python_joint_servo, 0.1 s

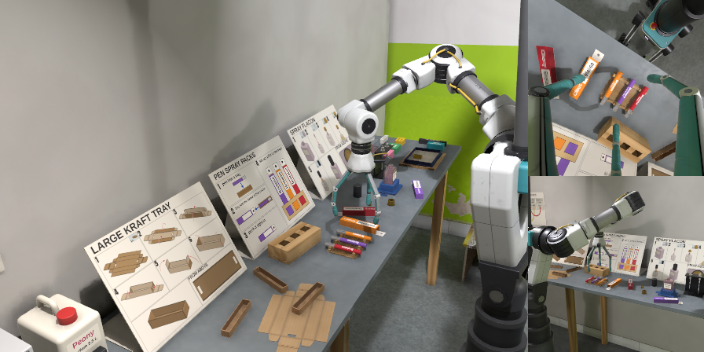R joints 127 31 -125 109 -69 67 145, 459 -69 913, -1 0 -100, -16 99 0, 135, tips 0 -74 200, 64 37 200, -64 37 200. Torso joints 284. Base. Camera -229 1129 1621, 62 -68 -39, -75 -66 -5
arm.servo_j([2.211, 0.549, -2.180, 1.900, -1.196, 1.171, 2.538])
arm.gripper.move(0.135)
arm.move_thumb(0.000, -0.074, 0.200)
arm.move_index(0.064, 0.037, 0.200)
arm.move_middle(-0.064, 0.037, 0.200)
torso.move(0.284)
base.move(0.000, 0.000, 0.000)

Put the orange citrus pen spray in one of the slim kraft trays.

arm.servo_j([2.133, 0.512, -2.233, 1.858, -1.263, 1.082, 2.546])
arm.gripper.move(0.116)
arm.move_thumb(0.000, -0.063, 0.200)
arm.move_index(0.054, 0.031, 0.200)
arm.move_middle(-0.054, 0.031, 0.200)
